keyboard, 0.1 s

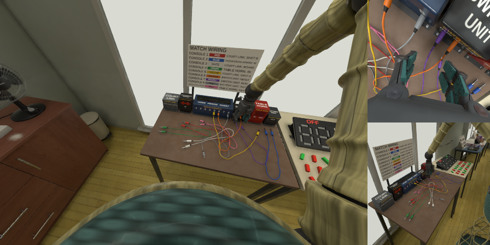R 385 612 583, -1 100 -1, 100 1 8, 64. Base. Camera 697, 0 74 67, 100 0 0

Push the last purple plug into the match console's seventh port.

> d13 f2 s7 q2
